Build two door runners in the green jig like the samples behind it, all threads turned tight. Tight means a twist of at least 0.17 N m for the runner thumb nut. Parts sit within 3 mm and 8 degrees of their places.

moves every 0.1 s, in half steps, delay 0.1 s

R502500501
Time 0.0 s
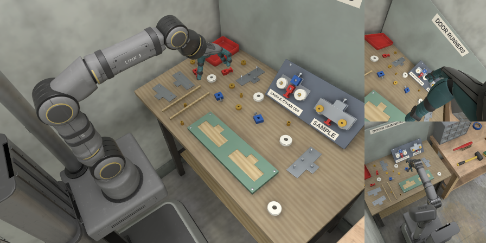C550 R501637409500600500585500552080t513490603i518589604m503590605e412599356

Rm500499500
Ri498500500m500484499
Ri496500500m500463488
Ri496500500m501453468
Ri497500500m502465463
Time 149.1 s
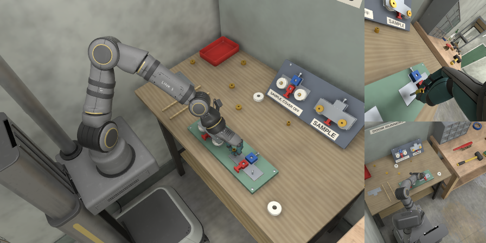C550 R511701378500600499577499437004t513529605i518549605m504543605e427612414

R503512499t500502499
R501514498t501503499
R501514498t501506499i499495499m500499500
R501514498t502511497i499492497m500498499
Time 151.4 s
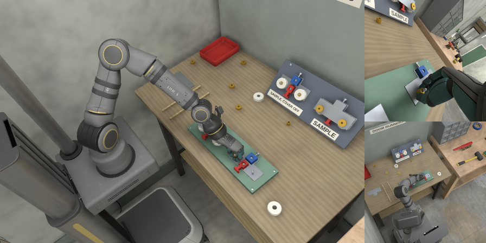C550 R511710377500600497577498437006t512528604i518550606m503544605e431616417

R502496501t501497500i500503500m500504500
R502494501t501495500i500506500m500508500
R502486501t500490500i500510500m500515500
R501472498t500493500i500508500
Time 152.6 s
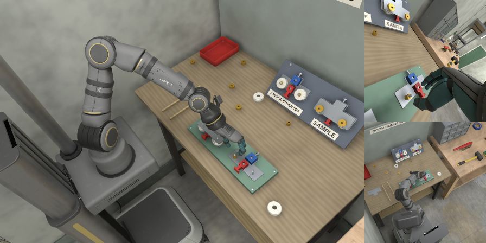C550 R511697377500600497578498437031t513517604i518561606m503561605e424611414

hold
B504500500
B517500500
B532500500
B543500501
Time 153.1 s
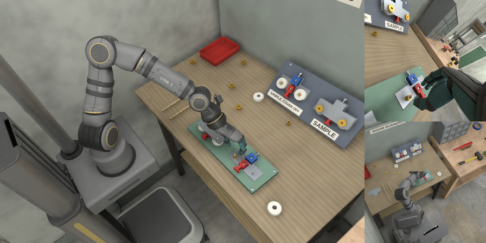C550 R513696378501600498577498437031t513517604i518561606m503561605e427611416

R506502502500500500500 B544499501
B537499501
B521500500
hold
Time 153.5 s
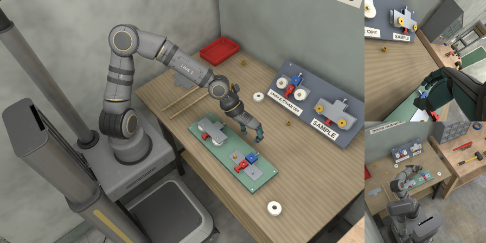C550 R528697390500600497578498437031t513517604i518561606m503561605e441611426

hold
hold
hold
hold
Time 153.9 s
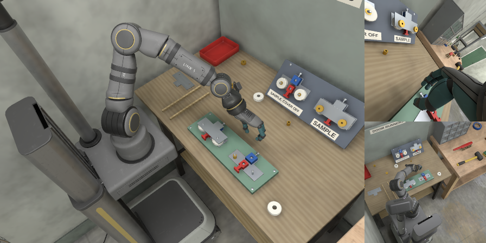C550 R529697390501600498578498437031t513517604i518561606m503561605e442611427

hold
R502500501t500499500
R512500507500494500500t500497500i500503500m500503500
R529500515500488500500
R559500532502476501500
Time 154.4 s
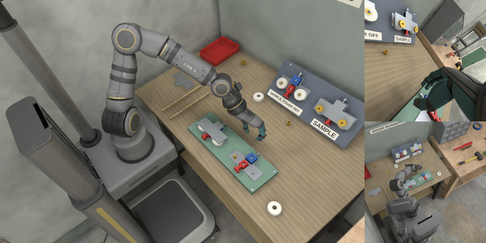C550 R529697390501600497578498437032t513517604i518562606m503562605e442611427

R587500549502464501500
R613498564502452501500
R626500574502446501500
R627506572504446499500
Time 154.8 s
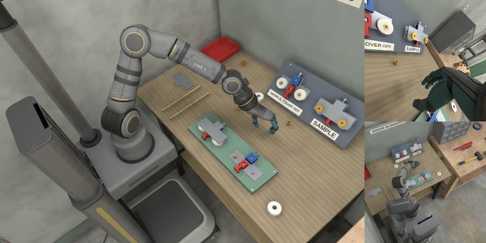C550 R541697397500600498588499452037t512515604i518564606m503564605e450613423

R615518565504450499500
R585538548504462499500
R556556533503474499500
R530560517
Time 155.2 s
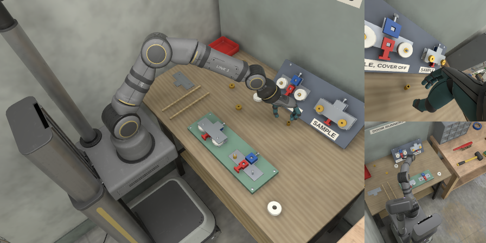C550 R560700408500600499598500478037t513515604i518564606m503564605e464619416

R514550507
R504530501
R500514500
hold
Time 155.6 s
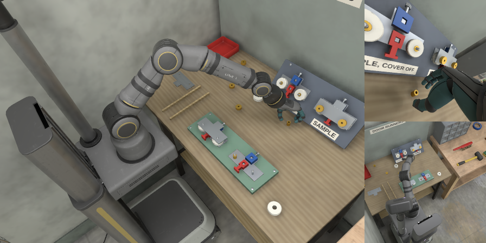C550 R564708410500600500599500484037t513515604i518564606m503564605e469624415

hold
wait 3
R500506500t500505500i500494500m500495500
R500512500
R500520500t500505500i500494500
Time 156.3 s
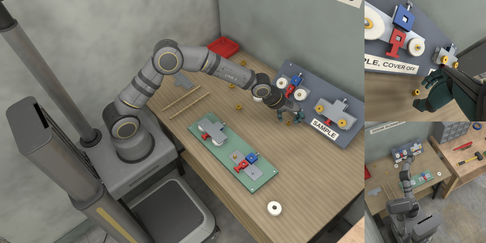C550 R564709410500600500599500484035t513516604i518563606m503563605e469624415

R500522500t500504500i500494500m500496500
R500522500t500504500i500494500m500496500
R502518501i500494499m500496500
Rt500504500i500494499m500495500
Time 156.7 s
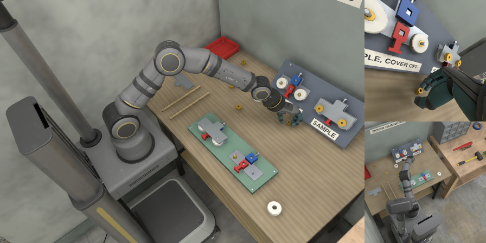C550 R564712410500600500599500484022t513521604i518555606m503557605e470625415

Rt500504500i500495500m500496500
Rt500504500m500495500
Rt500504500i500498500m500495500
Rt500504500m500496500
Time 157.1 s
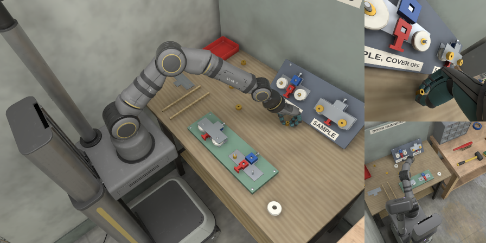C550 R564714411500600500599500484012t513526604i518549605m503552605e471626415

Rt500503499i500497499m500500499
Rt501509497i499492497m500499499
Rt502515494i499488495m500497498
Rt502517494i499487495m500496498
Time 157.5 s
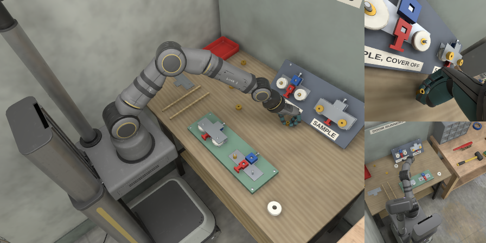C550 R564714411500600500599500484008t513528604i518548605m503549604e471626415

Ri499486495m500496499
Rt503512496i499488495m500498499
Rt503509497i499491496
R500492500
